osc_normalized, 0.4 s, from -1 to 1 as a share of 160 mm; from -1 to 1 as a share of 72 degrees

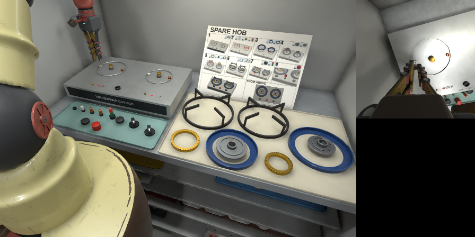R 738 299 950, -1 1 -100, -31 -95 0, 9. Base. Camera -120 -295 1381, 73 17 -66, 22 -98 -1

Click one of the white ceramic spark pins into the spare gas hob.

[0.005, 0.000, -0.074, -0.001, 0.000, -0.007, 1.00, 0.000, 0.000, 0.000]
